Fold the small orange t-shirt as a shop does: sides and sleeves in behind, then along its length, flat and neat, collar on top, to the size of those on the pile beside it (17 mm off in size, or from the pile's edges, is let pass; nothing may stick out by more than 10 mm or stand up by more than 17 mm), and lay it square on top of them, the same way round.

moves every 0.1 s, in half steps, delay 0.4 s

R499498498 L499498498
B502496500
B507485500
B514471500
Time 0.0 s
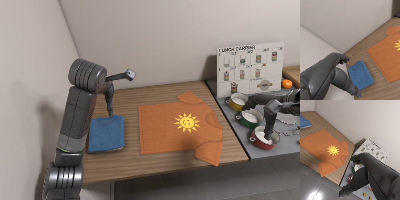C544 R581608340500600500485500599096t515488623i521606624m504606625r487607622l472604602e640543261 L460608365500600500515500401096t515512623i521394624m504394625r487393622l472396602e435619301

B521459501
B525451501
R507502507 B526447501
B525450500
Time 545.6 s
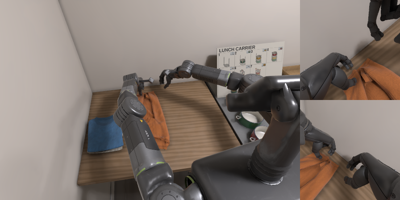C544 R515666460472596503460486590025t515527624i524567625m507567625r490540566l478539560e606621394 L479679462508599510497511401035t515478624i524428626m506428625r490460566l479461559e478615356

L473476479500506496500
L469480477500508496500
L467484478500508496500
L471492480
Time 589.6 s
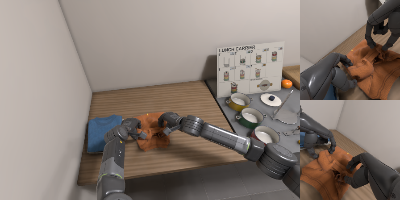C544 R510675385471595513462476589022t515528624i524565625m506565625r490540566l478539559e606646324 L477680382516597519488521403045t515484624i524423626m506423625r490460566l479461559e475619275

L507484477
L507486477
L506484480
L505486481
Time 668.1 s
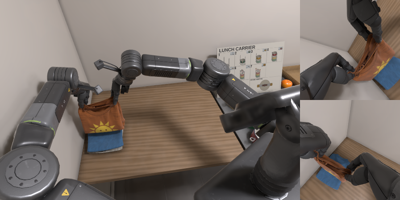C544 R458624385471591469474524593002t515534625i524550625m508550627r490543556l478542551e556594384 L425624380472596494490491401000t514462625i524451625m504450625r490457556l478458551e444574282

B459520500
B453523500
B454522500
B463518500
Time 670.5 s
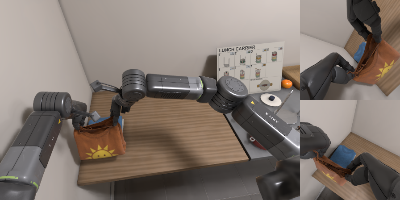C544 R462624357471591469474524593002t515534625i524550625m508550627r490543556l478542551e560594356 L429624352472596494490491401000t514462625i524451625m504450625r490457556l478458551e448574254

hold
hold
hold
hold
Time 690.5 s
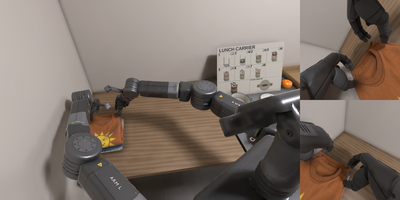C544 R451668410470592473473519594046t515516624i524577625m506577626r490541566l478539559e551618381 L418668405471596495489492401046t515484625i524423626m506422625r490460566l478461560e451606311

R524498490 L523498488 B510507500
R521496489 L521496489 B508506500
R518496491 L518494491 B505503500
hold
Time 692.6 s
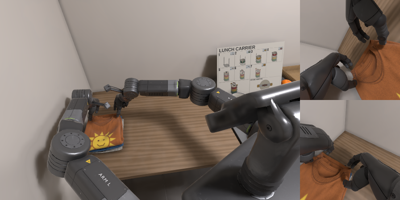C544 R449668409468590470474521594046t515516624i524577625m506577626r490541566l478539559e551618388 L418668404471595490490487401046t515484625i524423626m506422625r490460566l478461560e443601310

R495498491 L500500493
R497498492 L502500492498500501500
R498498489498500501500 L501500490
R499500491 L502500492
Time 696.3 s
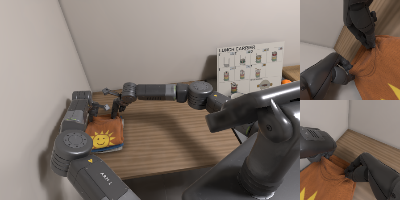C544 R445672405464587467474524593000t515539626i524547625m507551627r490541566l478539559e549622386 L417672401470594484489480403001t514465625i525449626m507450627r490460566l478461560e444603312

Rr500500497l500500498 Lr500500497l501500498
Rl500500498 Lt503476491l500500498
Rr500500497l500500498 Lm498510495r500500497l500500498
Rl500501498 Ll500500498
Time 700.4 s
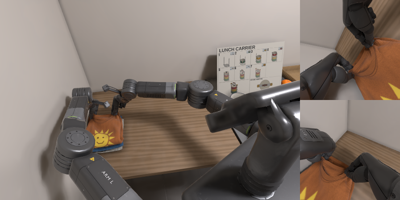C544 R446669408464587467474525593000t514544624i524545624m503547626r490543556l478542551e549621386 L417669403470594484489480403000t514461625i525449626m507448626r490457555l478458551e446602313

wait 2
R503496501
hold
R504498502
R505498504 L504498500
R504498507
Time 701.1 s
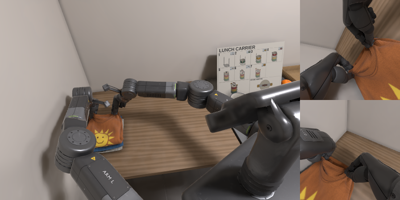C544 R446669408464587467474524593000t514544624i524545624m503547626r490543556l478542551e549621386 L417669403470594484489480403000t514461625i525449626m507448626r490457555l478458551e446603314

R504498507
R504500507 L505498497
R504500507 L505500497
R504498507
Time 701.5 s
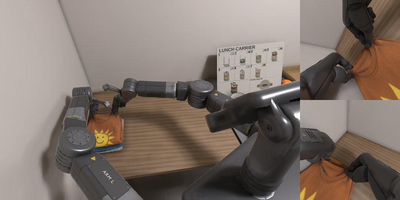C544 R446669408464587467473524593000t514544624i524545624m503547626r490543556l478542551e549621386 L417669403470594484489480403000t514461625i525449626m507448626r490457555l478458551e446603314

R503498505 L504498500
L504498500
R504498502
hold
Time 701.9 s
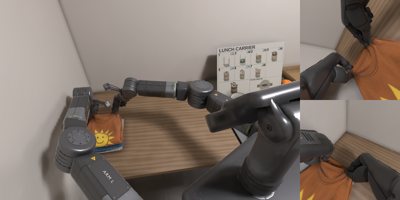C544 R446669410464587467474525593000t514544624i524545624m503547626r490543556l478542551e549621386 L418669403470594484489480403000t514461625i525449626m507448626r490457555l478458551e446602314

hold
hold
hold
R503498501
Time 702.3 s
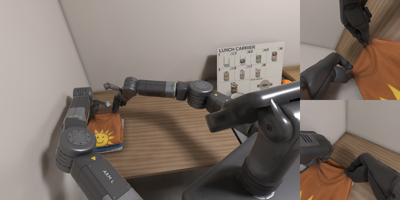C544 R446669411464587467473525593000t514544624i524545624m503547626r490543556l478542551e548621386 L418669404470594484489480403000t514461625i525449626m507448626r490457555l478458551e446603314

hold
R504498502 L503498498
R504498502
R503498505
R503496505
R503496505 L503496498
R503496505
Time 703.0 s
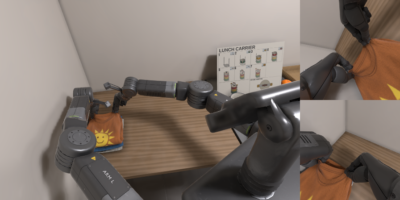C544 R446669412464587467474524593000t514544624i524545624m503547626r490543556l478542551e548621386 L418670404470594484489480403000t514461625i525449626m507448626r490457555l478458551e446603314

R503498505
R503498505501500502500
R502498503
R502496503 L504498500
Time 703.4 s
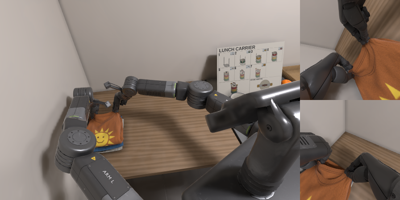C544 R446669413464587467473525593000t514544624i524545624m503547626r490543556l478542551e548621386 L418670404470594484489480403000t514461625i525449626m507448626r490457555l478458551e446603314

hold
hold
hold
hold
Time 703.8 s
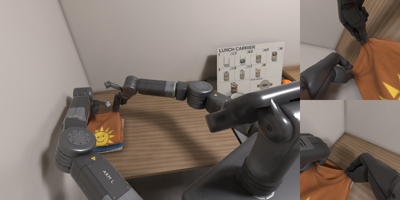C544 R446669414464587467473524593000t514544624i524545624m503547626r490543556l478542551e548621386 L418670403470594484489480403000t514461625i525449626m507448626r490457555l478458551e446603314

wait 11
R503498498 L502496499
L501498502
hold
R504500500 L502500503
L500498504
R503500498
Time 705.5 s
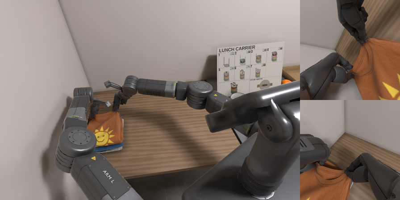C544 R446669414463587467473524593000t514544624i524545624m503547626r490543556l478542551e548621385 L418670404470594484489480403000t514461625i525449626m507448626r490457555l478458551e446603314

L501498502
L501498502
hold
hold
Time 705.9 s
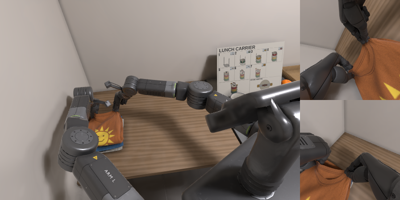C544 R446670414463587467473524593000t514544624i524545624m503547626r490543556l478542551e548621386 L418670405470594484489480403000t514461625i525449626m507448626r490457555l478458551e447604315

hold
hold
hold
hold
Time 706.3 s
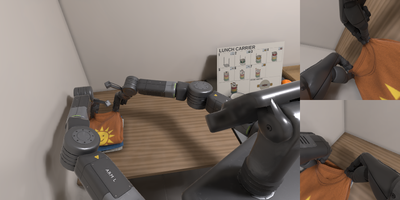C544 R446670414463587467473524593000t514544624i524545624m503547626r490543556l478542551e548621385 L417670405470594484489480403000t514461625i525449626m507448626r490457555l478458551e448605316

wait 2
Rt503519492 L502496499
R503496501t502508496i499501500m503499497r500499502l500499501 L501496502t502487495i497502498m499502497r500501502l500501501
Rt501488501i501517503m503514500r500499504l501499502 L502496503t501507499i500487501m500486500r500502506l501501503
R502494503t500473501i501528502m502528500r500497507l501498507 L504496502t501521500i499476500m500477500r500503509l501502507
R502494503502500499500t501472502i500525501m501524501r500498508l501498505 L504494502503500501500t501526500m500476500l501501505
R503494501503500501500t500481500i499517499m501518500l500499503 L503494501504500500500t500519500i499484499m500485500r500501505l500501502
R502496499504500500500i499509499r500500502l500500502 L503494501507500500500t500507499m500495500l500500502
R503496501r500500501l500500502 L503496501t500501500
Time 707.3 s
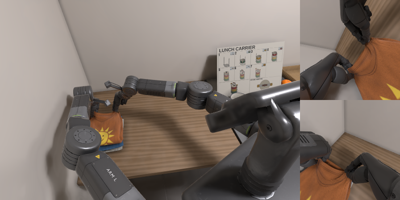C544 R446670415463587467473524593000t515541624i525553626m505554625r490542559l478541553e548621385 L417670406470594484489480403004t514462624i525443626m506441625r490458559l478459553e448605317

R504494502504500500500 L503494501507500500500
R504494502504500502500 L501494502506500499500l500500501
R503494501504500502500l501500501 L503494501506500499500
R503494501503500501500 L504494502504500500500
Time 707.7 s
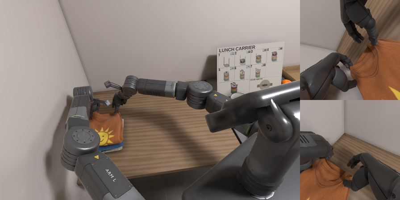C544 R446669415464588469473522594045t515517625i524576626m506577626r490540565l478539558e548621385 L417669407470595487489483402046t515484624i524423626m507422625r490460566l478461557e448605316

R503492501 L503492501504500500500l501500501
R503492501504500500500 L501492502504500500500
R503492501 L503492501504500500500
R503492501 L503492501
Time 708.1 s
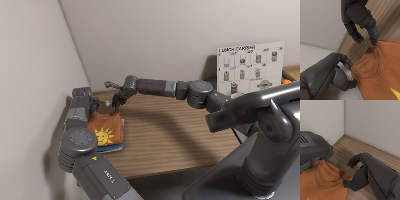C544 R446669416463588471473520594047t515516624i524578625m507578626r490540566l479539559e548621386 L417669408471595491489487401046t515484625i524422625m507423625r490460566l478460559e447604315

R504492502502500499500 L503492501503500501500
R504494500 L503492501503500501500
R504494500
L503494498503500501500
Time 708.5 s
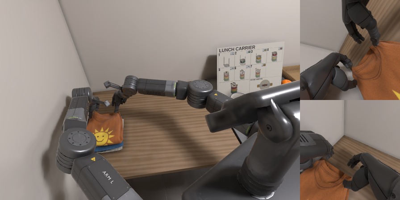C544 R446668416463589473473518595047t515516624i524578625m507578626r490540566l479539559e548620386 L417668408471595493489490401046t515484625i524422625m507423625r490460566l479460560e446604314

hold
hold
hold
R503492498502500499500 L504492500
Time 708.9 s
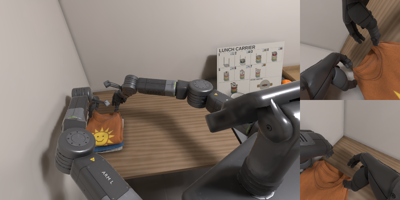C544 R446667417464589473473518595047t515516624i524578625m507578626r490540566l479539559e548620386 L417667409471595495489491401046t515484625i524422625m507423625r490460566l479460560e446603313

R504486495e497486499 L503486498
R504478495 L503478498
R506474494 L502472496
R506468494501500497500 L503468498
R506466494 L503466498499500498500
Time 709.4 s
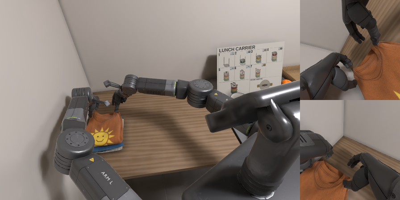C544 R446666417464590474473517595047t515516624i524578625m507578626r490540566l479539559e548619386 L417667409470595495489492401046t515484625i524422625m507423625r490460566l479460560e445603313

R506464494501498497500 L503464498
R506464494501498497500 L502462496
R507462493 L504462495
R506464491501500497500 L504464495
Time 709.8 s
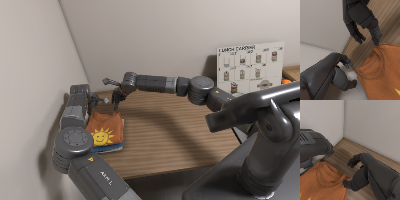C544 R447662416465590474474517595047t515516624i524578625m507578626r490540566l479539559e549616386 L417662409470595495489492401046t515484625i524422625m507423625r490460566l479460560e445601312

R506466494 L504468495
R504470495501500497500 L503470498
R505478497 L503476498
R504482495 L503480498
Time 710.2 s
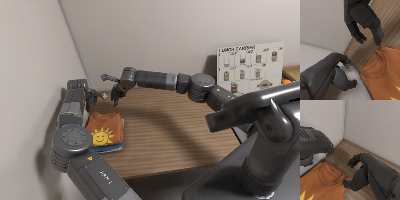C544 R447655415467591474473517595047t515516624i524578625m507578626r490540566l479539559e548613386 L417655408471596495489492401046t515484625i524422625m507423625r490460566l479460560e445598312

R505488497
hold
hold
hold
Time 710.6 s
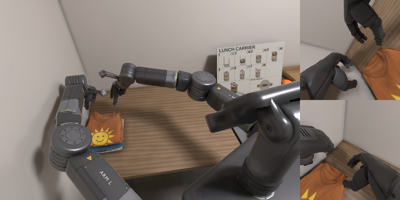C544 R448651414468591474474517595047t515516624i524578625m507578626r490540566l479539559e548610386 L417651408471596495489491401046t515484625i524422625m507423625r490460566l479460560e446596312

B499500500
B493503500
R503496498 L503496498 B482509500
B469516500
B458522500
B450526500
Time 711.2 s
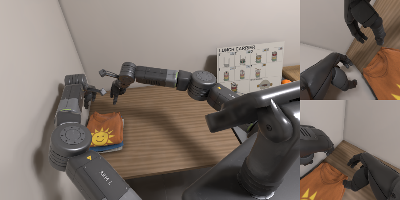C544 R448650414468591474473517595047t515516624i524578625m507578626r490540566l479539559e548609386 L417650408471596495489491401046t515484625i524422625m507423625r490460566l479460560e446595311

L500498493500500500500 B445528500
B444528500
B447527501
R502502503500500500500 B454524501
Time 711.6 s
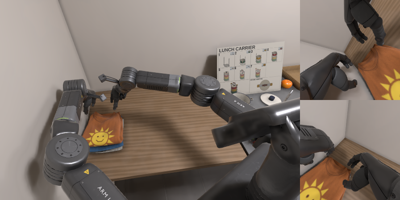C544 R450650402468591474473518595047t515516624i524578625m507578626r490540566l479539559e551609374 L419650396471596495489491401046t515484625i524422625m507423625r490460566l479460560e447594298

B462519500
B474513500
B487506500
hold
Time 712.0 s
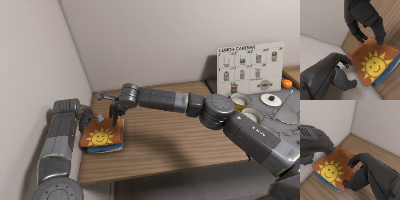C544 R453649375468591475473517595047t515516624i524578625m507578626r490540566l479539559e553609348 L422649369471596495489491401046t515484625i524422625m507423625r490460566l479460560e451595274

hold
hold
hold
hold
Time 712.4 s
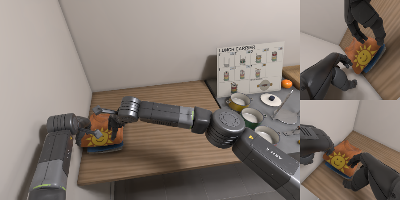C544 R455649361468591475473517595047t515516624i524578625m507578626r490540566l479539559e554609334 L424649355471596495489492401046t515484625i524422625m507423625r490460566l479460560e453596261

hold
hold
hold
hold
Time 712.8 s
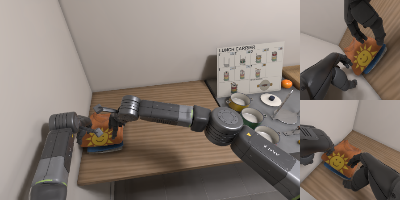C544 R454650363468591474473517595047t515516624i524578625m507578626r490540566l479539559e555609335 L424650357471596494489491401046t515484625i524422625m507423625r490460566l479460560e453595261

hold
R503496498
R503498498 L503498498
R502500499 L502502499
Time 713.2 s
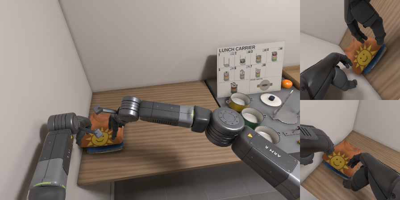C544 R455650362468591475473517595047t515516624i524578625m507578626r490540566l479539559e555609335 L424650357471596495489491401046t515484625i524422625m507423625r490460566l479460560e453595260

R501504497503500501500 L501506502
R499508498504500500500 L501508502502500499500
R500510496 L501510502
R498512497504500500500 L501514502503500501500
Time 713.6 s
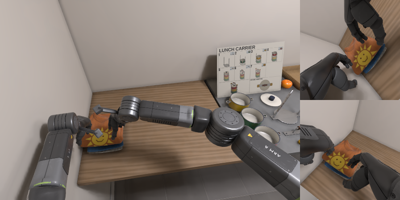C544 R455650362468591475473517595047t515516624i524578625m507578626r490540566l479539559e555609335 L424650357471596495489491401046t515484625i524422625m507423625r490460566l479460560e452595260

R497514495504498500500 L499516503503500501500
R498518497506498499500 L499518503503500501500
R500520496 L499520503
R500522496504500500500 L501522502503500501500
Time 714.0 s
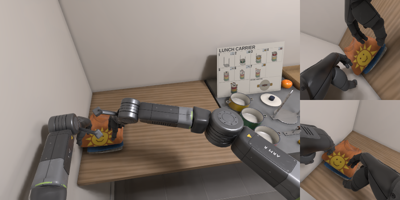C544 R454651362469592476473515595047t515516624i524578625m507578626r490540566l479539559e554610334 L423652357472596495489492401046t515484625i524422625m507423625r490460566l479460560e453596261

R500522496504500500500 L501524502
R499522498 L500524500502500499500
R501522497 L502524499502500499500
R502524499 L502522499
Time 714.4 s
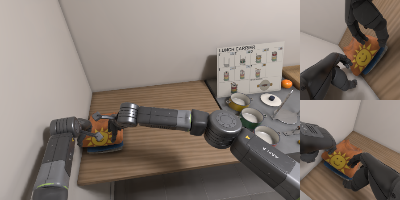C544 R453655362469593479473513595047t515516624i524578625m507578626r490540566l479539559e554612334 L423655358472596497489493401046t515484625i524422625m507423625r490460566l479460560e452599261

R503524498 L502522499
R503522501 L504520500
R503520501 L504520500
R504518500 L503518498
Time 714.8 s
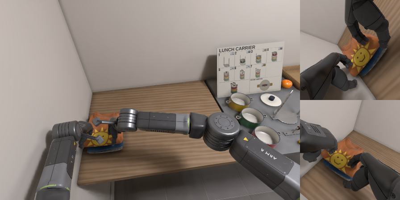C544 R452660362470593481473511596047t515516624i524578625m507578626r490540566l479539559e553614334 L422661359472596498489494401046t515484625i524422625m507423625r490460566l479460560e452602262

R503516498 L502516496
R503512498 L503510498
R502510499 L503508498
hold
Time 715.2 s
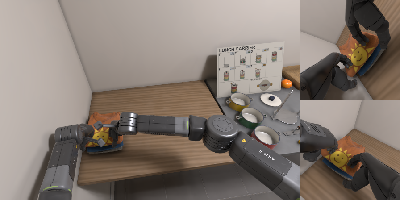C544 R452665362470593481473511596047t515516624i524578625m507578626r490540566l479539559e553617333 L422665359472596498489495401046t515484625i524422625m507423625r490460566l479460560e452604262

hold
hold
R506498499
L505498497
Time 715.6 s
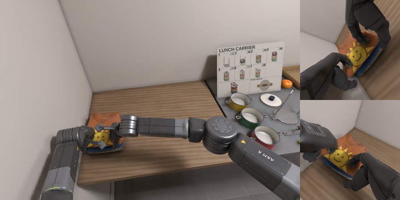C544 R452668362470593481473511596047t515516624i524578625m507578626r490540566l479539559e553618333 L422668359472596498489495401046t515484625i524422625m507423625r490460566l479460560e452606262

R506498499m499499500 L507498496
R506498499 L507498496
R509498499 L510496496
R511498498m500500499 L510496496
R511498498 L510496496
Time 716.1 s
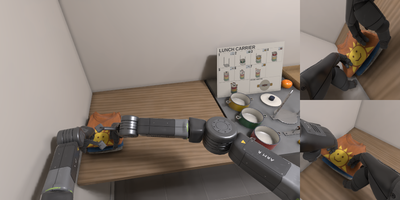C544 R453668362470593481473511596047t515516624i524578625m507578626r490540566l479539559e553619333 L422669359472596498489495401046t515484625i524422625m507423625r490460566l479460560e452606262

R511498498 L509498495
R509498499 L511498495
R509498499 L510498496
R509498499m500500501 L510496496
